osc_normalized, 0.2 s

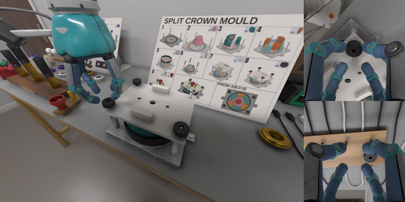R 83 -816 83, -1 1 -100, -94 -33 0, 35, tips 0 -24 123, 24 0 123, 0 24 123, -24 0 123. L 345 101 132, 0 0 -100, 42 91 0, 35, tips 0 24 123, 24 0 123, 0 -24 123, -24 0 123. Base. Head 0 38. Camera 162 0 250, 79 0 -62, 0 -100 0

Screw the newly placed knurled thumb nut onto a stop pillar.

[-0.183, -0.085, -0.090, -0.007, 0.001, 0.009, 0.45, 0.000, 0.000, 0.000, 0.000, 0.000, 0.000, 0.000, 0.000, 0.000, 0.000, 0.000, 0.000, 0.000, 0.000, 0.000, 0.000, 0.000, 0.000, 0.45, 0.000, 0.000, 0.000, 0.000, 0.000, 0.000, 0.000, 0.000, 0.000, 0.000, 0.000, 0.000, 0.000, 0.000, 0.000, 0.000, 0.000]
